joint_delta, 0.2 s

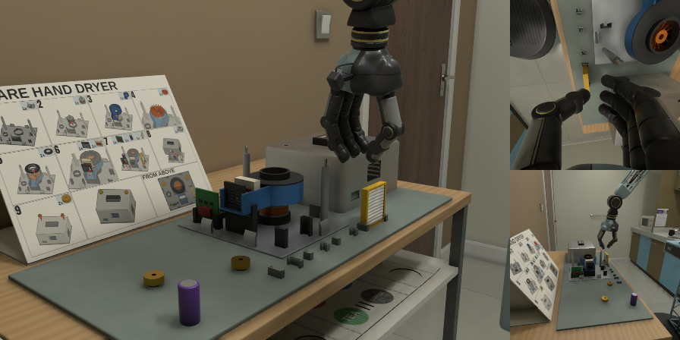R joints 17 17 7 126 -16 31 1, 581 -130 153, 11 -13 -99, 99 3 11, 16, tips 0 -21 176, 30 19 178, 0 19 178, -30 19 178. Torso joints 522. Camera 14 625 339, 73 -64 -24, -66 -75 -1

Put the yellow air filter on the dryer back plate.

R520510503519489467451500t500499500i500500500m500501499r500500500
